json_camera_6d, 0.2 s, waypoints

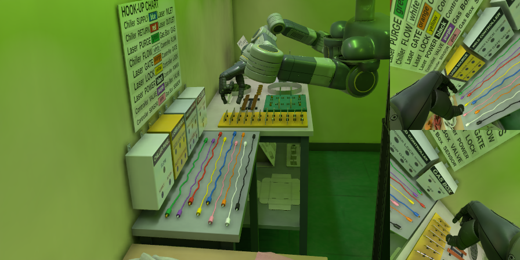R 254 -285 1900, 13 75 65, -97 -3 23, 20, tips 15 20 125, 15 66 126, 6 44 74, -10 40 66, -21 39 59. L 126 -105 1470, -1 100 3, 98 2 -20, 20, tips 15 -20 125, 15 -66 126, 6 -44 74, -10 -40 66, -21 -39 60. Base. Camera 730, -8 -94 -34
{"right": {"position": [0.254, -0.285, 1.900], "rotation": [-0.187, 0.657, -0.730, -0.974, -0.027, 0.225], "gripper": 0.020, "thumb": [0.015, 0.020, 0.125], "index": [0.015, 0.066, 0.126], "middle": [0.006, 0.044, 0.074], "ring": [-0.010, 0.040, 0.066], "little": [-0.021, 0.039, 0.059]}, "left": {"position": [0.126, -0.105, 1.470], "rotation": [0.205, -0.028, 0.978, 0.979, 0.017, -0.204], "gripper": 0.020, "thumb": [0.015, -0.020, 0.125], "index": [0.015, -0.066, 0.126], "middle": [0.006, -0.044, 0.074], "ring": [-0.010, -0.040, 0.066], "little": [-0.021, -0.039, 0.060]}, "base": [0.000, 0.000, 0.000]}

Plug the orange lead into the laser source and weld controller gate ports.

{"right": {"position": [0.250, -0.244, 1.910], "rotation": [-0.178, 0.712, -0.679, -0.975, -0.036, 0.218], "gripper": 0.008, "thumb": [0.016, 0.031, 0.123], "index": [0.016, 0.058, 0.124], "middle": [0.006, 0.044, 0.075], "ring": [-0.010, 0.040, 0.066], "little": [-0.021, 0.039, 0.059]}, "left": {"position": [0.120, -0.061, 1.454], "rotation": [0.200, 0.051, 0.979, 0.979, 0.024, -0.201], "gripper": 0.008, "thumb": [0.016, -0.031, 0.123], "index": [0.016, -0.058, 0.124], "middle": [0.006, -0.044, 0.074], "ring": [-0.010, -0.040, 0.066], "little": [-0.021, -0.038, 0.060]}, "base": [0.000, 0.000, 0.000]}
